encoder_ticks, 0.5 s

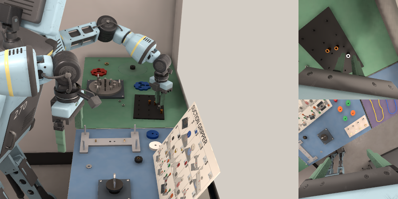R joints -1 135 35 96 132 -91 29, 435 -345 390, 0 0 -100, 0 -100 0, 110. L joints -55 126 46 72 109 -64 69, 534 491 51, 0 0 -100, 86 -51 0, 21. Torso joints 461. Base. Camera 833 -1208 1047, -18 85 -50, 97 23 4
2032,3588,2448,3141,3551,1015,2376,110,1419,3477,2576,2869,3293,1322,2832,21,461,0,0,2048

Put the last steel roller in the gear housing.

2032,3588,2448,3142,3551,1015,2376,110,1416,3496,2529,2869,3320,1367,2830,21,462,0,0,2048
